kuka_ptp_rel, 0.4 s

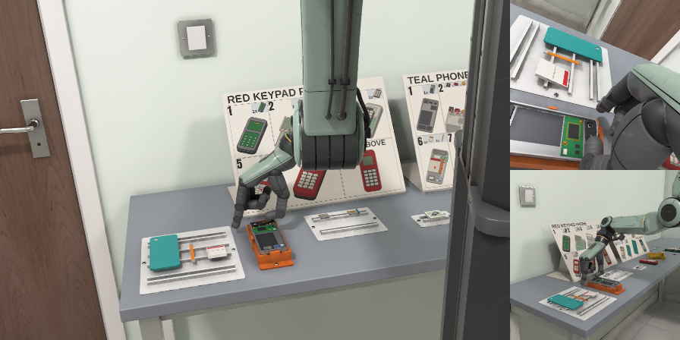R joints 79 15 71 37 -89 -84, 290 -405 832, -2 13 -99, 99 10 0, 24, tips 22 41 129, 20 116 151, 7 53 90, -13 48 80. Torso joints 790. Base. Camera 8 562 1350, 27 -89 -37, -96 -26 -6

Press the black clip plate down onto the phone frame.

GRIP(28.6)
SET_thumb({thumb_x 0.1, thumb_y -1.9, thumb_z -0.2})
SET_index({index_x -0.7, index_y -4.5, index_z 0.7})
SET_middle({middle_x 0.5, middle_y 0.0, middle_z 0.2})
SET_ring({ring_x 0.1, ring_y -0.3, ring_z -0.7})
